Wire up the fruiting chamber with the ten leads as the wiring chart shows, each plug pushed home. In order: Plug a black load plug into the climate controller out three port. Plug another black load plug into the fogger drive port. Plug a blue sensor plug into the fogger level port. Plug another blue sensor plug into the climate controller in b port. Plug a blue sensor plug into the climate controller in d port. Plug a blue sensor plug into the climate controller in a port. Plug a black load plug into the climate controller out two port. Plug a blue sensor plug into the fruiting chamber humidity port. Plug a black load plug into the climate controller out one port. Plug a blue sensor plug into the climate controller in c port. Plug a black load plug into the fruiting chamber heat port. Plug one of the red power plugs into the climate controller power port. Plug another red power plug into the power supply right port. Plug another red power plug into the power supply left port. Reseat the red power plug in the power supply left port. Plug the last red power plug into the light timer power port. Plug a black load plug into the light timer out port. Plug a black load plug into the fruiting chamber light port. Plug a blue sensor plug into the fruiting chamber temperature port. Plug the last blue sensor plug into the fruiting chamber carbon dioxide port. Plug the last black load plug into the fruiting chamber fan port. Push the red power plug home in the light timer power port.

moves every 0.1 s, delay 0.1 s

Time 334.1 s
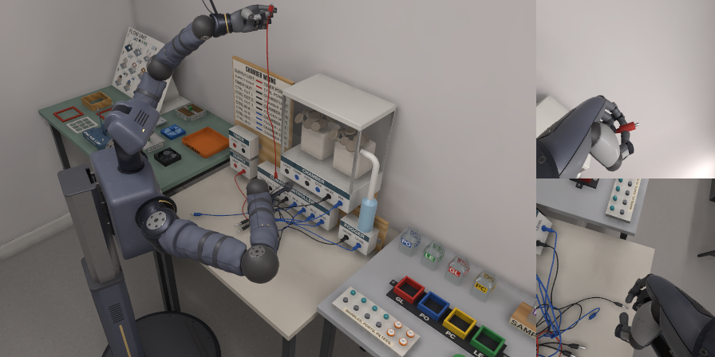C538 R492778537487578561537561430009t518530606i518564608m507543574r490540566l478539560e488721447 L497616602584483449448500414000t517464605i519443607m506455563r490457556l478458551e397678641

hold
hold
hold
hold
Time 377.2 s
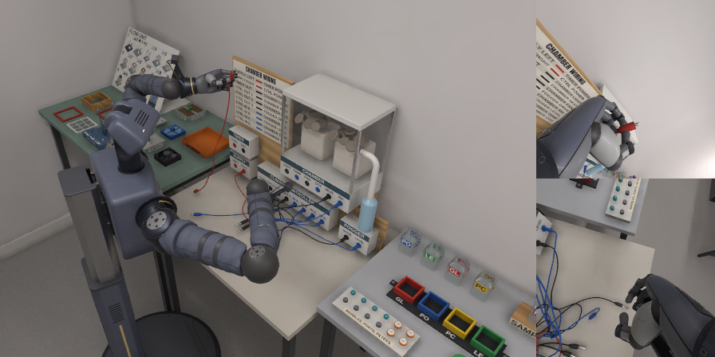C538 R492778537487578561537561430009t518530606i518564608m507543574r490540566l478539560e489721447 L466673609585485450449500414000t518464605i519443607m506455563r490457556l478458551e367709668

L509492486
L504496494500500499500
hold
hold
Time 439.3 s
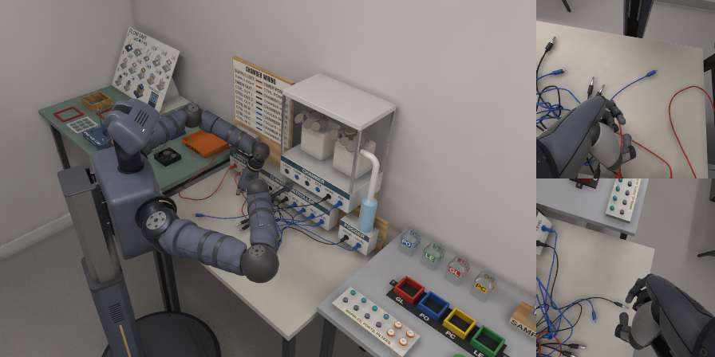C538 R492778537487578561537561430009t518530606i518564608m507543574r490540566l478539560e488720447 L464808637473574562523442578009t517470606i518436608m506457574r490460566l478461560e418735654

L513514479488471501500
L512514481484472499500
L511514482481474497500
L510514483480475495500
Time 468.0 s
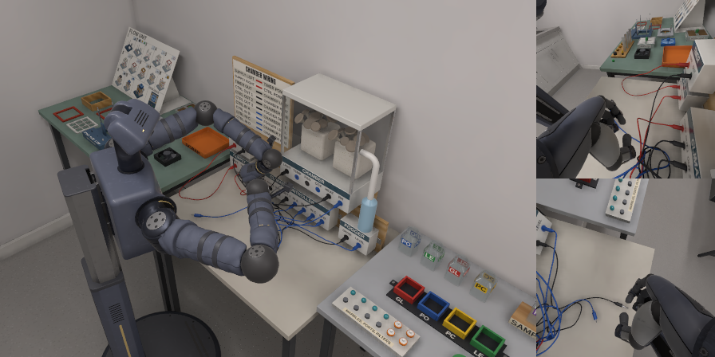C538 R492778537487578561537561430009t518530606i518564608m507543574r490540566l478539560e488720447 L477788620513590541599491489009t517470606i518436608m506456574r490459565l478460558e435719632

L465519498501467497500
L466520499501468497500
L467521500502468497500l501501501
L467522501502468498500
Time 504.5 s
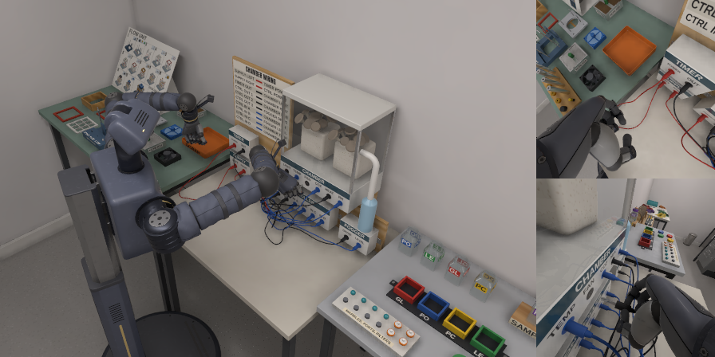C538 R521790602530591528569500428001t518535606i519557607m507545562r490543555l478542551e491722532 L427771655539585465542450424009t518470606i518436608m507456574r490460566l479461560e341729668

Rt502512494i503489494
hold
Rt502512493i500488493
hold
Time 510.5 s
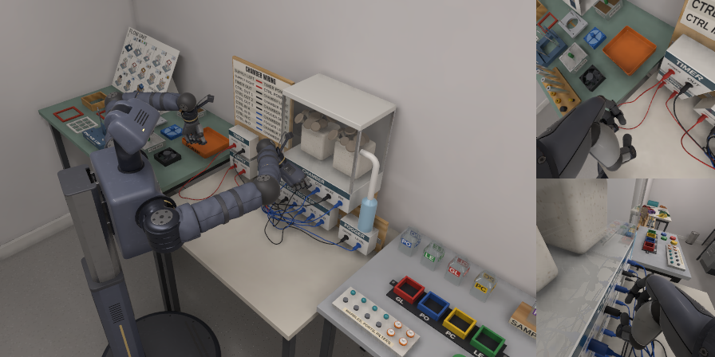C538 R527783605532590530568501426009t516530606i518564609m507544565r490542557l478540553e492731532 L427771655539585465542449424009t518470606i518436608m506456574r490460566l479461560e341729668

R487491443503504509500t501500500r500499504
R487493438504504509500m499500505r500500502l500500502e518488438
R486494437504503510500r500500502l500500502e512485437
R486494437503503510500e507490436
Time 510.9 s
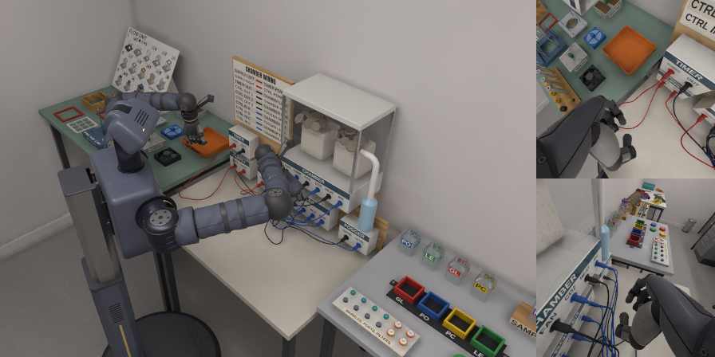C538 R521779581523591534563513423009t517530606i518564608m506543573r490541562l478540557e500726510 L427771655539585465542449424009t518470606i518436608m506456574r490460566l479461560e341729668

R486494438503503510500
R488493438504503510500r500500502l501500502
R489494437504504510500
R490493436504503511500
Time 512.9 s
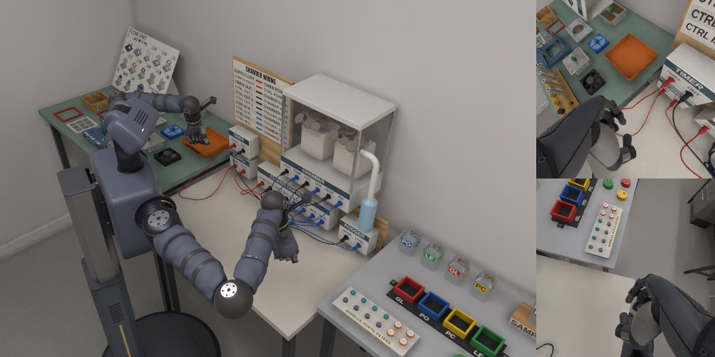C538 R508770506492585552541550424009t517530606i518564608m506543574r490540566l479539560e473731428 L430774660540588476547458423009t518470606i518436608m507456574r490460566l479461560e344728669

L524523531520488504500
L525524532521488504500e544495505
L522522530519489504500
L519518527517491504500
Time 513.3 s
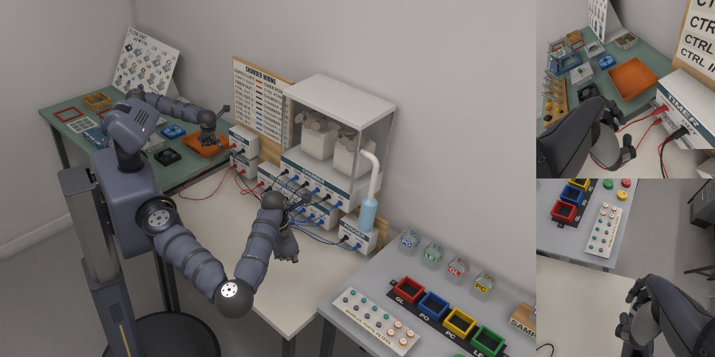C538 R508770506492585552541550424009t517530606i518564608m506543574r490540566l479539560e473731428 L440784675536593509562484423009t518470606i518436608m507456574r490460566l479461560e361727672

L515515521513493504500
L511511514509495503500
L505505507505498501500
L501501502502499500500
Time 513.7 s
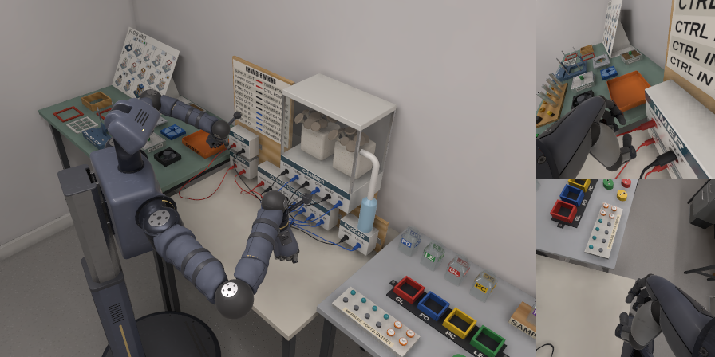C538 R508770507492585551541550424009t517530606i518564608m506543574r490540566l479539560e473731428 L446790684529592528569500428009t518470606i518436608m507456574r490460566l479461560e375728672

hold
hold
L503506503
L507512507
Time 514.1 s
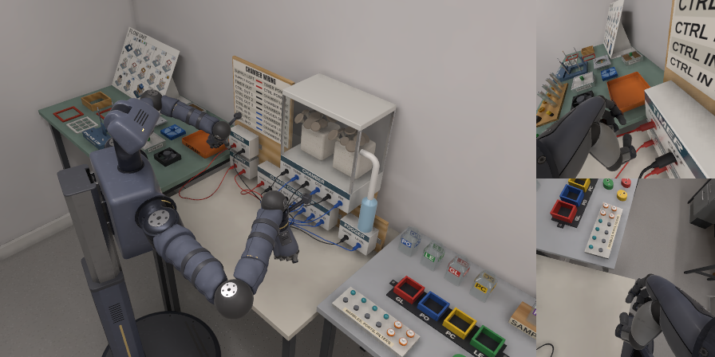C538 R508770506492585552541550424009t517530606i518564608m506543574r490540566l479539560e473731428 L446790684529591529570500428009t518470606i518436608m507456574r490460566l479461560e376728672

L507515507
L506513506
L504510504500501500500
L503507502
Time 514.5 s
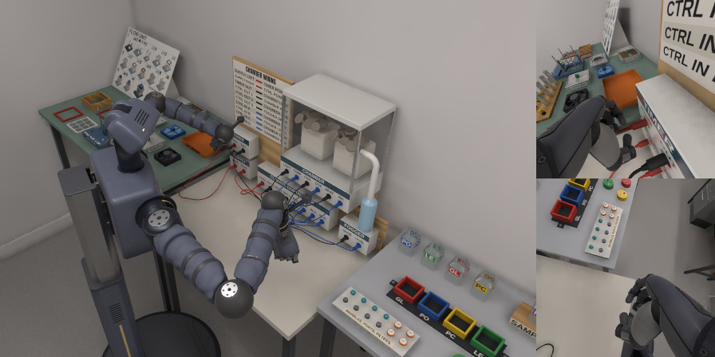C538 R508770507492585552541550424009t517530606i518564608m506543574r490540566l479539560e473731428 L449797687529591528570500428009t518470606i518436608m507456574r490460566l479461560e379730671

R500500500 L501504501
hold
hold
Lt500496500i500504500
Lt500495500i500505500
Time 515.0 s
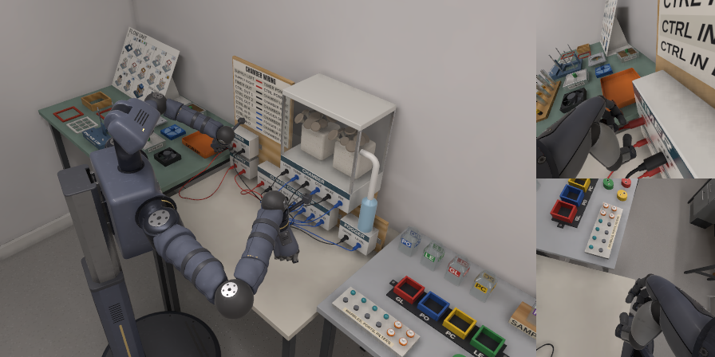C538 R508770507492585552541550424009t517530606i518564608m506543574r490540566l479539560e473731428 L450798687529591528569500428009t518470606i518436608m507456574r490460566l479461560e380731671

Li500505500
Li501505500
Li500501500
Lt500498500
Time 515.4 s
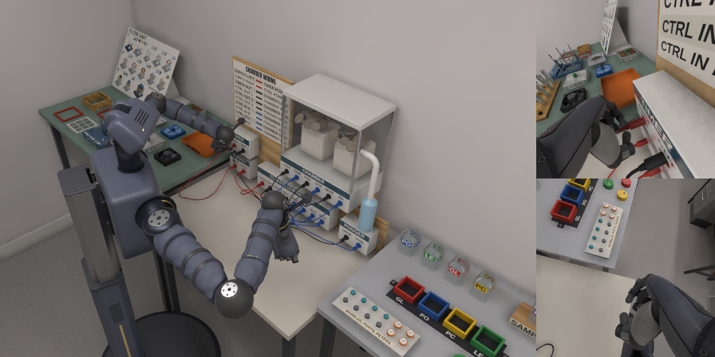C538 R508770507492585552541550424009t517530606i518564608m506543574r490540566l479539560e473731428 L450798687529591528569500428001t518465606i518441608m507456574r490460566l479461560e380731671

Lt500498500i500499499
Lt500497500
Lt500497500
Lt500497500
Lt500497500
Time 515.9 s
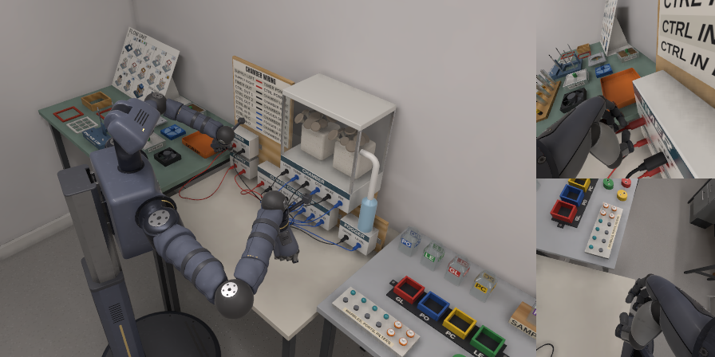C538 R508770507492585552541550424009t517530606i518564608m506543574r490540566l479539560e473731428 L450798687529591528569500428000t518462607i519441608m507456574r490460566l479461560e380731671

Lt500497500
Lt501496497i501505498
Lt502486489i503515491m500500497r500500498l500500498
Lt504477481i505523483r500500497
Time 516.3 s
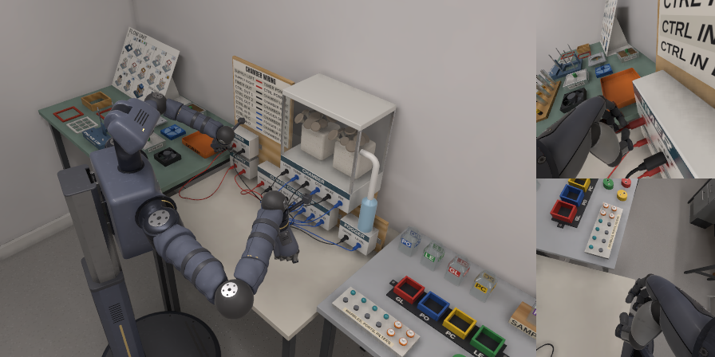C538 R508770506492585552541550424009t517530606i518564608m506543574r490540566l479539560e473731428 L450798687529591528569500428000t518460607i519441608m507456574r490460566l479461560e380731671

Lt505475479i506524481m500500497l501500497
Lt504478483i505521485m500500497r500500497
Lt503482487i504518488m500500497r500500497l501499497
Lt502486491i503514492m500500497
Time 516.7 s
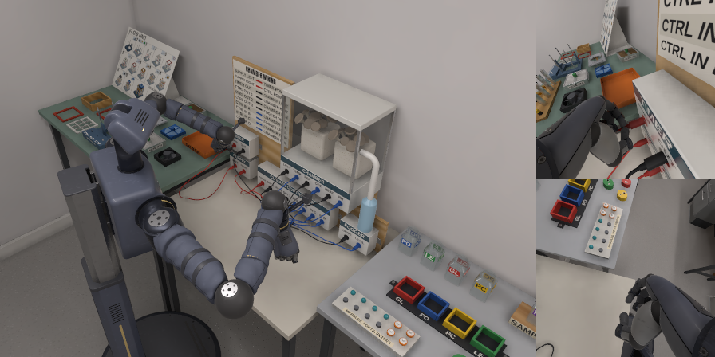C538 R508770507492585552541550424009t517530606i518564608m506543574r490540566l479539560e473731428 L450798687529591528569500428000t518458605i519444607m507456570r490460563l479461557e380731671

Lt502488493i503512494m500500497r500500497l500500498
Lm500500497l500500498
Lm500500497r499499497l500500498
L502499502
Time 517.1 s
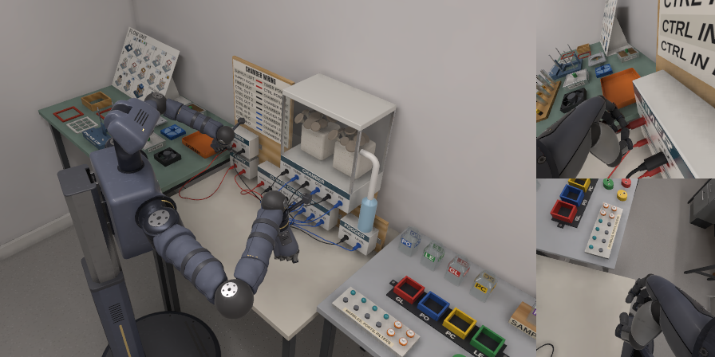C538 R508770507492585552541550424009t517530606i518564608m506543574r490540566l479539560e473731428 L450798687529591528569500428000t518459606i519444607m507456567r491460559l479460554e380731671

L504499504t502487492i503512493m500500497l500499498
L506498505t502485491i503514492m500499498r500499499
L508499507t504483488i504516489l500499499
L509499508t504480486i504519487r500499499
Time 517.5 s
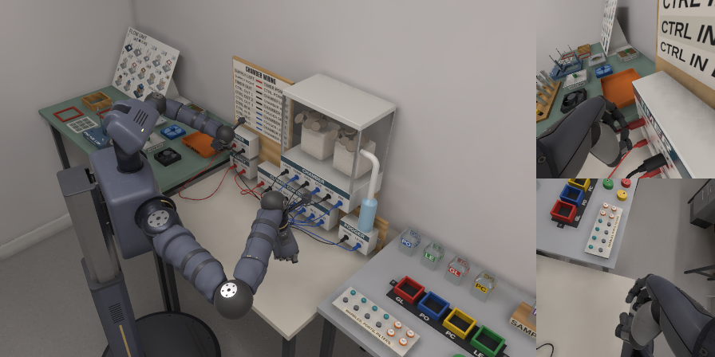C538 R508770506492585552541550424009t517530606i518564608m506543574r490540566l479539560e473731428 L450798688529592528569500428000t516459606i518444608m507456563r490459557l479459552e380731671

L510499508t506478483i505521484r500499499
L511499510t507476481i506523482
L512499511t508474479i506525479r500499499
hold
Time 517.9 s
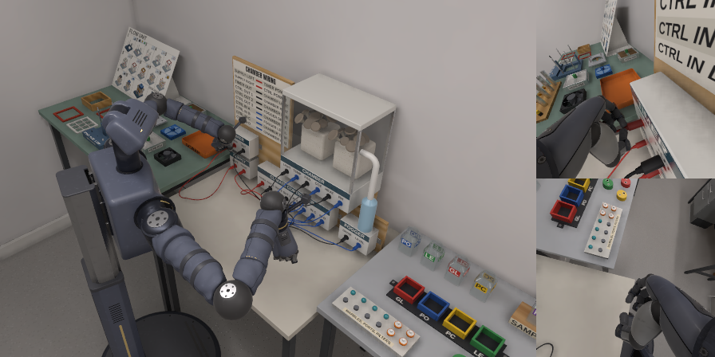C538 R507770506492585552542550424009t517530606i518564608m506543574r490540566l479539560e473731428 L450798688528592528570500428000t514458605i518443608m507455563r490458556l478459551e381731671

L513499511
hold
hold
L510499508
L506499505500501500500
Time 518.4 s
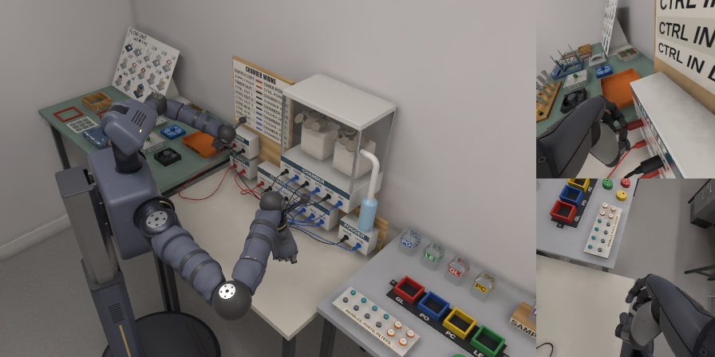C538 R507770506492585552542550424009t517530606i518564608m506543574r490540566l479539560e473731428 L450798688528592528570501429000t514458605i518443608m507455563r490457556l478459551e382731671

L502500503
L500500500500500500500
L500500499t507482486i505519486m500500502r500501502l500500501
Lt504499496i501505495m500502507r500502506l500501503
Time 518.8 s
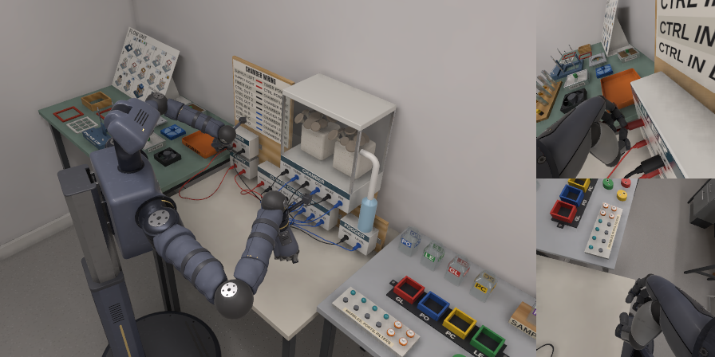C538 R508770506492585552541550424009t517530606i518564608m506543574r490540566l479539560e473731428 L450798688528592529570501429000t515457605i519443608m507455563r490457556l478459551e381731671

R500500501 L500499500t503511502i499494500m500501507l500501505
Lt502512501i499492500l500501504
Lt502512502i499491501m500500503r500500502
Lt500506500i499496500r500500502l500500502
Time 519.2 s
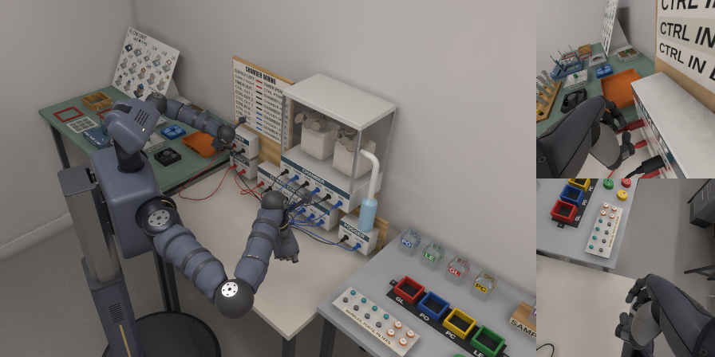C538 R508770507492585552541550424009t517530606i518564608m506543574r490540566l479539560e473731428 L450798688528592528570501428006t517468606i518438607m507456570r490459562l478460556e380731671

L500500500t500501500i500499500m499500504r500500502
R499500499 L500499500i500501500r500500502
L500493499r500500502l501500501
L498485497499501500500r500500502
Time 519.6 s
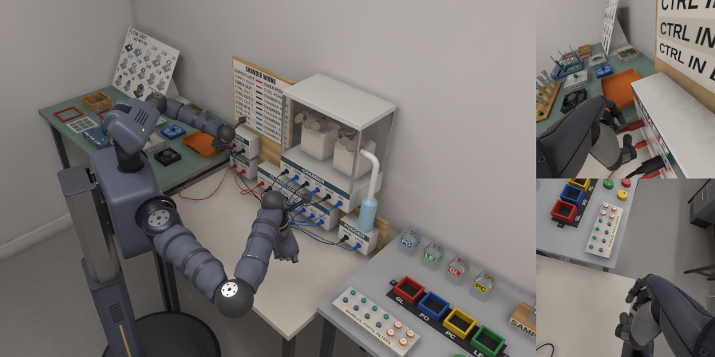C538 R508770507492585552541550424009t517530606i518564608m506543574r490540566l479539560e473731428 L450797688528592528570501428010t518471606i518435608m506457574r490459564l478460558e380731671

L492477491496502499500
L485472483492504497500l500501501
L478472474487507496500
L472474467482510495500
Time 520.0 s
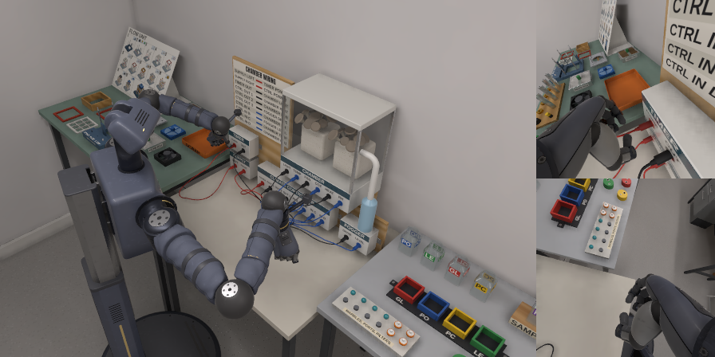C538 R508770507492585552541550424009t517530606i518564608m506543574r490540566l479539560e473731428 L446787682532593519566492426009t518470606i518435608m506457574r490459566l479460559e373728672

L471476464480511495500l500500501
L471477464480512496500
L473478466481512497500
L476480469482511497500
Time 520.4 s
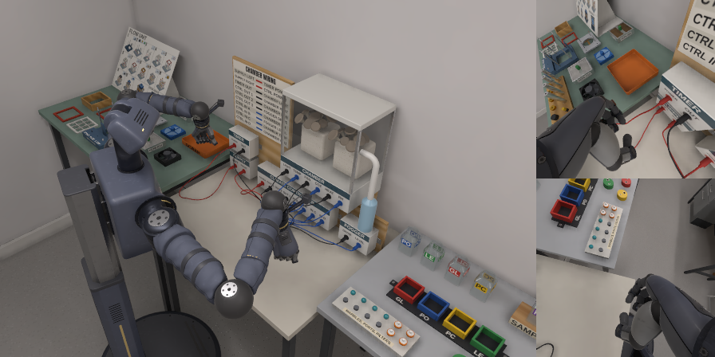C538 R508770507492585552541550424009t517530606i518564608m506543574r490540566l479539560e473731428 L433777666539591487552466422009t518470606i518435608m506457574r490459566l478461560e353727671

L482485476486509498500
L487489483490506499500
L493495491494503500500
hold
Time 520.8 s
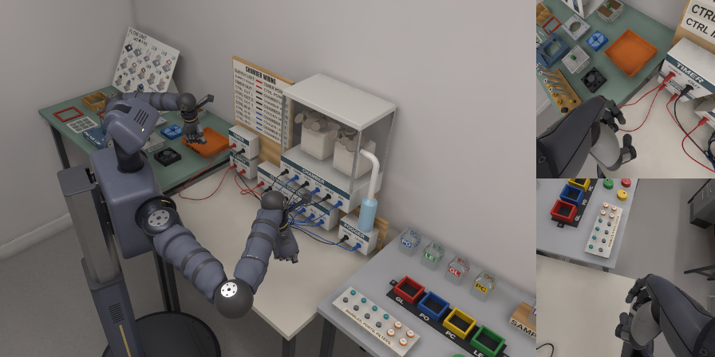C538 R508770507492585552541550424009t517530606i518564608m506543574r490540566l479539560e473731428 L426770655539586466542451424009t518470606i518435608m506457574r490459566l478461560e341729669

hold
hold
L500500500
hold
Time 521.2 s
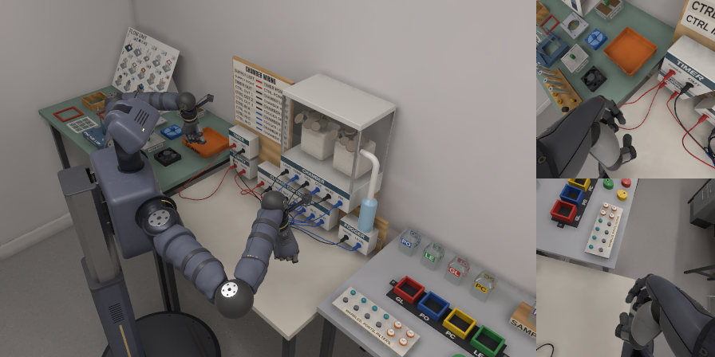C538 R508770507492585552541550424009t517530606i518564608m506543574r490540566l479539560e473731428 L426770655539585465542450424009t518470606i518435608m506457574r490459566l478461560e341729668

hold
hold
hold
hold
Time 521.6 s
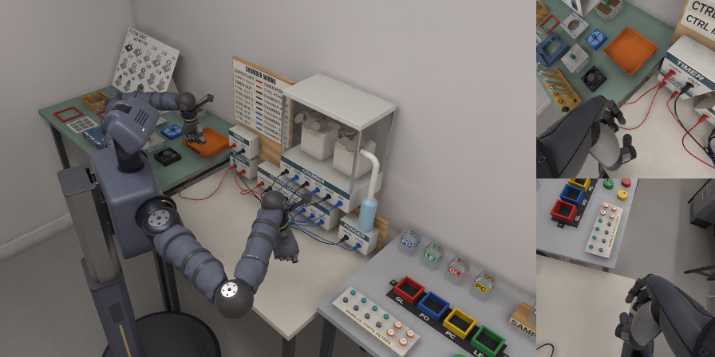C538 R508770507492585552541550424009t517530606i518564608m506543574r490540566l479539560e473731428 L426770655539585465542450424009t518470606i518435608m506457574r490459566l478461560e341729668

hold
hold
hold
hold
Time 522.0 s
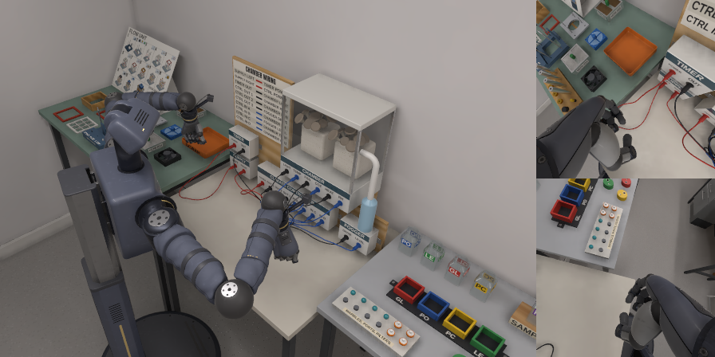C538 R508770507492585552541550424009t517530606i518564608m506543574r490540566l479539560e473731428 L426770655539585465542450424009t518470606i518435608m506457574r490459566l478461560e341729668

done
